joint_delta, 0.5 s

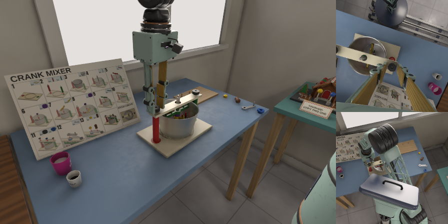R joints -38 32 120 1 28 -171, 533 398 177, 0 1 -100, -47 88 1, 41. Torso joints 150. Base. Camera -10 607 488, 78 -37 -51, -41 -91 3

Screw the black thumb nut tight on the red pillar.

R500500500500501500478 B500500500
